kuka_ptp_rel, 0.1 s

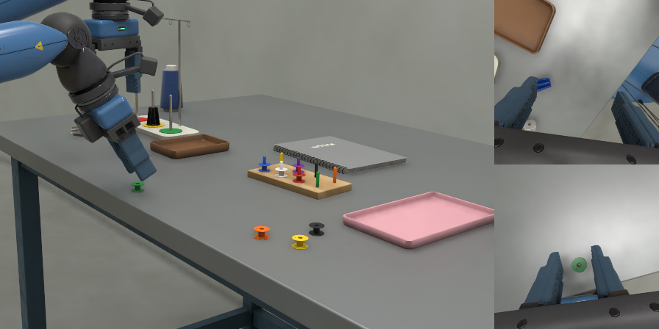R joints -16 -9 107 -8 -70 -163, 477 -130 39, 49 0 -87, 0 -100 0, 37. L joints -18 18 95 0 -113 133, 514 78 126, 1 0 -100, -90 -43 -1, 94. Torso joints 777. Camera 87 -1111 323, 49 83 -26, 86 -51 2

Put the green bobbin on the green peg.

R: PTP_REL {A1 -0.02, A2 -0.03, A3 -0.76, A4 -0.06, A5 0.79, A6 0.14}
